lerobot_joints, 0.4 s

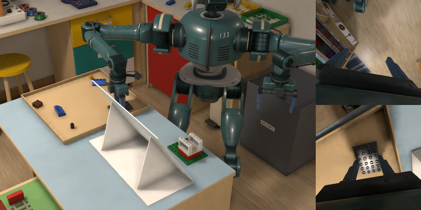R joints 90 87 -93 128 -92 88 -85, 323 -354 24, 0 0 -100, 81 59 0, 57. L joints 110 65 -96 115 -77 97 -129, 393 282 131, 0 0 -100, 0 100 0, 110. Torso joints 270. Base. Camera 1854 100 1079, -82 -15 -55, -18 98 0
{"right_j1.pos": 90.3, "right_j2.pos": 87.1, "right_j3.pos": -93.2, "right_j4.pos": 128.4, "right_j5.pos": -91.6, "right_j6.pos": 87.8, "right_j7.pos": -84.8, "right_grip.pos": 51, "left_j1.pos": 110.4, "left_j2.pos": 64.8, "left_j3.pos": -96.1, "left_j4.pos": 115.5, "left_j5.pos": -76.8, "left_j6.pos": 97.4, "left_j7.pos": -128.8, "left_grip.pos": 100, "t1.pos": 270.3, "forward.pos": 0.0, "left.pos": 0.0, "turn_left.pos": 0.0}

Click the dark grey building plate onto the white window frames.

{"right_j1.pos": 92.8, "right_j2.pos": 86.1, "right_j3.pos": -89.8, "right_j4.pos": 128.1, "right_j5.pos": -87.8, "right_j6.pos": 92.4, "right_j7.pos": -82.6, "right_grip.pos": 43, "left_j1.pos": 110.4, "left_j2.pos": 64.8, "left_j3.pos": -96.1, "left_j4.pos": 115.4, "left_j5.pos": -76.8, "left_j6.pos": 97.4, "left_j7.pos": -128.9, "left_grip.pos": 100, "t1.pos": 270.3, "forward.pos": -0.2, "left.pos": -0.1, "turn_left.pos": 0.0}
